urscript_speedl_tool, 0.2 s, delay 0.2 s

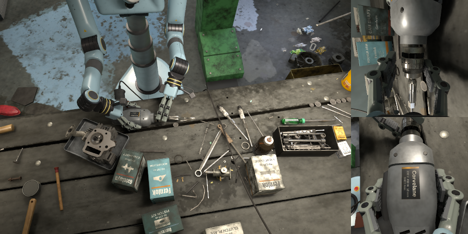R -180 994 491, 72 69 2, -1 3 -100, 80. L -73 976 480, -32 49 -81, 7 87 49, 47. Camera 1019, -2 90 45, 100 2 0

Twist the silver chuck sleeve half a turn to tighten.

speedl(in_tool([-0.008, 0.001, 0.007, 0.01, -0.14, 0.01]), a=5) # right
rq_move(81) # right
speedl(in_tool([-0.001, 0.020, 0.014, -0.85, 0.09, -0.41]), a=5) # left
rq_move(141) # left
